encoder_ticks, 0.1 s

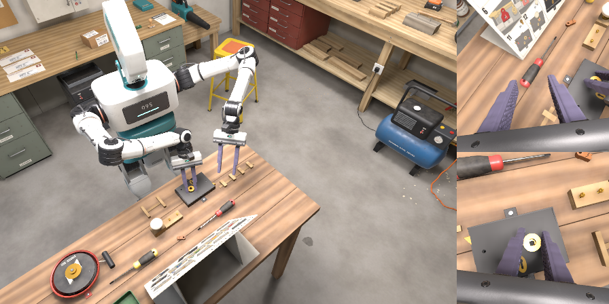R joints 103 0 -109 101 -103 84 120, 439 19 926, 40 -16 -90, -29 -96 4, 28. L joints 127 52 -122 111 -76 46 9, 529 152 1062, 41 -40 -82, -70 -72 0, 51. Torso joints 374. Base. Camera 1171 -279 2103, -53 36 -77, 56 83 0
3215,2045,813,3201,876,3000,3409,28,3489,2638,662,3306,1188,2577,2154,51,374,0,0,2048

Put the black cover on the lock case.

3216,2041,804,3218,851,2999,3438,18,3488,2638,662,3305,1188,2577,2153,51,374,0,0,2048
